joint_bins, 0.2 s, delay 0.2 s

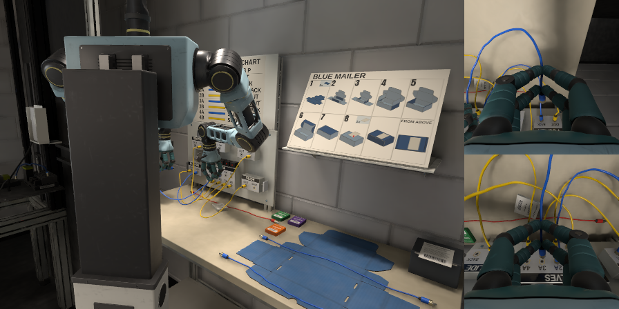R joints 37 21 -54 82 33 -89 -11, 500 -132 144, 11 -8 -99, 56 83 0, 0, tips 19 -7 129, 19 6 129, -19 8 130, -19 -8 130. L joints 32 2 -30 75 16 -102 -95, 510 98 175, 1 1 -100, 56 83 1, 0, tips 19 7 130, 19 -5 130, -19 -8 131, -19 7 130. Torso joints 933. Base. Camera -747 -347 520, 97 10 -21, 11 -99 2

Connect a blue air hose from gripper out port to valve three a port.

131 127 130 119 132 130 122 0 128 128 128 128 128 128 128 128 128 128 128 128 128 128 128 128 128 128 128 0 128 128 128 128 128 128 128 128 128 128 128 128 128 128 128 128
